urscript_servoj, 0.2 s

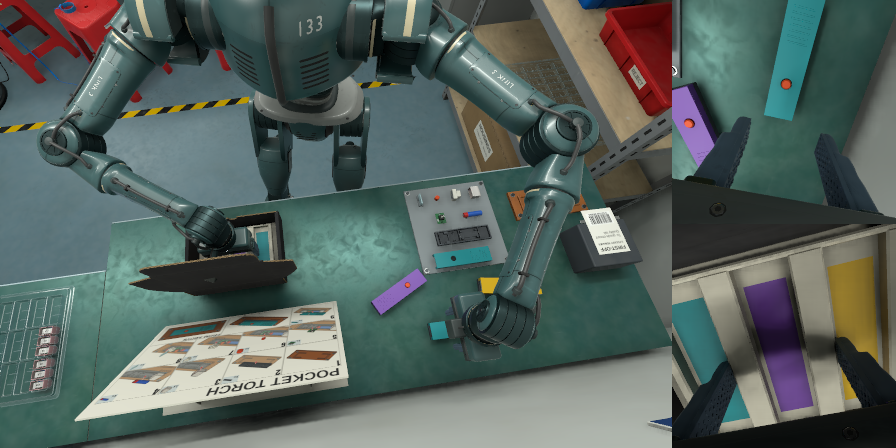R joints 65 36 -92 105 66 -79 56, 402 -124 23, 1 0 -100, 26 -97 1, 84. L joints 85 55 -95 73 90 -79 122, 531 395 125, 1 0 -100, 97 23 1, 56. Torso joints 431. Base. Camera 589 161 819, -35 -5 -94, -12 99 -1
servoj([1.1416, 0.6284, -1.6120, 1.8255, 1.1456, -1.3818, 0.9857]) # right
rq_move(61) # right
servoj([1.4764, 0.9583, -1.6603, 1.2825, 1.5648, -1.3867, 2.1348]) # left
rq_move(125) # left
set_torso([0.431])
set_base([0.000, 0.000, 0.0000])

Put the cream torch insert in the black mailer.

servoj([1.1359, 0.6273, -1.6139, 1.8202, 1.1398, -1.3753, 0.9830]) # right
rq_move(74) # right
servoj([1.4764, 0.9579, -1.6603, 1.2817, 1.5649, -1.3868, 2.1346]) # left
